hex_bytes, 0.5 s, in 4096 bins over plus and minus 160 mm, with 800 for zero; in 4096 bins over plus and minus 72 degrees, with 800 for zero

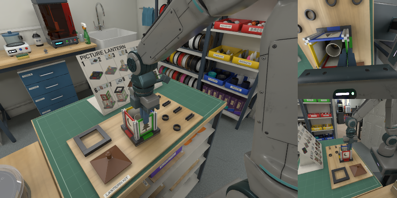R -24 385 423, 0 100 0, 59 1 -81, 3. Camera 492, -1 57 82, 100 2 0

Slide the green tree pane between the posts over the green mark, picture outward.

800801800804801800D41
